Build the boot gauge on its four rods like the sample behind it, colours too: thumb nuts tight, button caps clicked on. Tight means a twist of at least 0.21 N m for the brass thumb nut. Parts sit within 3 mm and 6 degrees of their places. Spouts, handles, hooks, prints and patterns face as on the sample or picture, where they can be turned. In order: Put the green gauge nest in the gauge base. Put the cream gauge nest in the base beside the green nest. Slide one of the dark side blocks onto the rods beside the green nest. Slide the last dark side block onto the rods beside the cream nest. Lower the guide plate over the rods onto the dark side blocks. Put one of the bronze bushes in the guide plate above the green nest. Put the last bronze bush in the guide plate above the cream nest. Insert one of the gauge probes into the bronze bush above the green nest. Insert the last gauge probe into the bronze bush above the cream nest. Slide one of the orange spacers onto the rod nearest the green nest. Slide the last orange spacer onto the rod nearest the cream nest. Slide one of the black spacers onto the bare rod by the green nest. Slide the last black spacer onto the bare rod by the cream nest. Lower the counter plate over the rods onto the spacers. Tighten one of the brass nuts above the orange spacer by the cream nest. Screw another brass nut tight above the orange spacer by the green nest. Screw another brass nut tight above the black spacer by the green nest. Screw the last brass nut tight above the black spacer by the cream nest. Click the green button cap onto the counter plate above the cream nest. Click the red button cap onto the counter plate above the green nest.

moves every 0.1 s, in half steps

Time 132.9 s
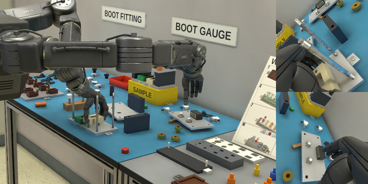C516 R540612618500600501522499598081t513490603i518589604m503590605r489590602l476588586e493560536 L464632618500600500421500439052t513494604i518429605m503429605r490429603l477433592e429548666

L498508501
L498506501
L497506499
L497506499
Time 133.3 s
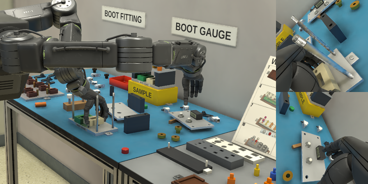C516 R540612619500600501522499598081t513490603i518589604m503590605r489590602l476588586e493560536 L464633618500600500420500440052t513494604i518429605m503429605r490429603l477433592e429549666

L497506499
hold
hold
hold
L498504501
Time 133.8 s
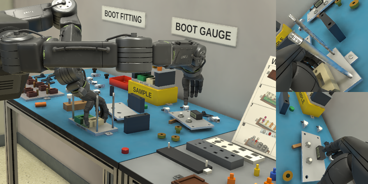C516 R540612619500600501522499598081t513490603i518589604m503590605r489590602l476588586e493560536 L464634618499600500420500440052t513494604i518429605m503429605r490429603l477433592e429550666

L498510501t500487500i500507500m500504500r501502500e502516503
L498512501t500496500i500502500m500501500r500501500
L497510502t500501500i500499500m500499500r500499500l500499500
L496506500t500501500i500499500m500498500r500498500l500498500
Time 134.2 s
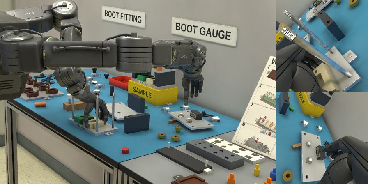C516 R540612618500600501522499598081t513490603i518589604m503590605r489590602l476588586e493560536 L464636618500600500420500440055t513496604i518428605m503428606r490428603l477432592e430552666

Lt500501500i500498500m500498500r500498500l500497500
Lt500502500i500497500m500497500r500497500
Lt500505500i500494500m500495500r500494500l500496500
Lt500505500i500494500m500494500r500494500l500493499
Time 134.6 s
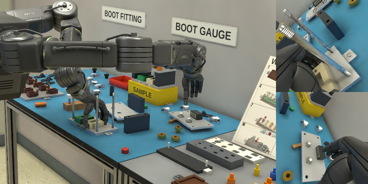C516 R540612618500600501522499598081t513490603i518589604m503590605r489590602l476588586e493560536 L464636618499600500420500440063t513499604i518423605m503423606r490423603l477427592e430552666

L498496501l500493498
L498480501r500498499l500494498
L500464504
L515450529l500496499
